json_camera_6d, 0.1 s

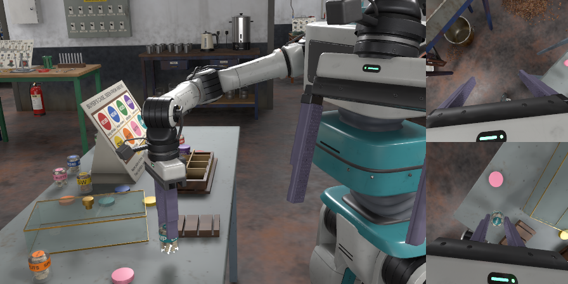R -99 187 914, 3 95 31, -44 -27 86, 41. L 151 75 457, -18 98 10, -71 -20 68, 128. Base. Camera 539, -3 -95 -31
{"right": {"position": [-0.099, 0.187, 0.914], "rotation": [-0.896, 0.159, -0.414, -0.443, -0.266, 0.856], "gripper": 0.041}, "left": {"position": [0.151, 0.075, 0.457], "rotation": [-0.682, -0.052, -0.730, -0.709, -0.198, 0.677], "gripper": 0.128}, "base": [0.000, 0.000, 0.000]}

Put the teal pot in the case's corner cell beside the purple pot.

{"right": {"position": [-0.096, 0.149, 0.945], "rotation": [-0.897, 0.161, -0.412, -0.441, -0.266, 0.857], "gripper": 0.035}, "left": {"position": [0.151, 0.074, 0.457], "rotation": [-0.682, -0.052, -0.730, -0.709, -0.197, 0.677], "gripper": 0.128}, "base": [0.000, 0.000, 0.000]}
